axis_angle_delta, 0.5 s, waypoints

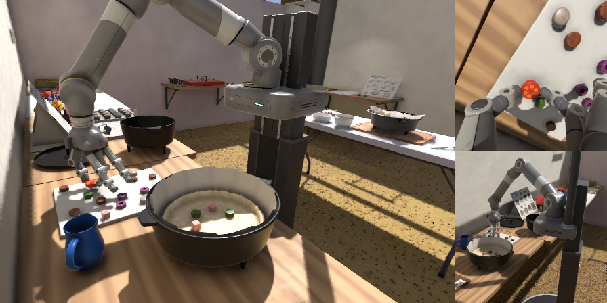R 597 -214 50, 0 1 -100, -43 90 1, 35, tips 0 -31 176, 30 118 162, 0 27 178, -30 116 165. Base. Camera 810 601 439, -66 -66 -35, -72 70 5

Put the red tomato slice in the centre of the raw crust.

position: -2.9 8.1 6.3; rotation: 0.03 0.03 -1.00 6.9; gripper: 2.0; thumb: 0.0 0.2 -0.1; index: 0.0 -0.2 0.1; middle: 0.0 -0.3 0.0; ring: 0.0 0.4 -0.4
base: 0.0 0.0 0.0
